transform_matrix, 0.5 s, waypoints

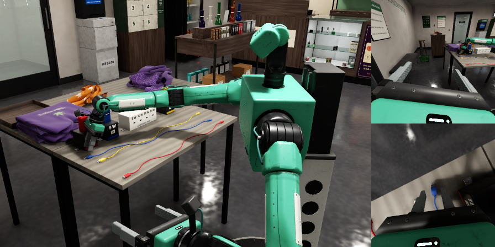R 824 -182 60, 31 23 -92, 62 -79 0, 38. L 450 621 301, 78 -62 -7, -62 -76 -21, 110. Base. Camera 340 1203 772, 2 -92 -39, -100 -3 1
right matrix: 0.727 0.615 0.305 0.824 0.569 -0.788 0.233 -0.182 0.384 0.004 -0.923 0.060; gripper: 0.038
left matrix: -0.076 -0.616 0.784 0.450 -0.207 -0.760 -0.617 0.621 0.975 -0.209 -0.070 0.301; gripper: 0.110
base: 0.000 0.000 0.000

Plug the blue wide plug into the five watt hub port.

right matrix: 0.722 0.622 0.302 0.824 0.576 -0.783 0.235 -0.181 0.382 0.004 -0.924 0.012
left matrix: -0.077 -0.616 0.784 0.451 -0.208 -0.759 -0.616 0.621 0.975 -0.210 -0.070 0.301
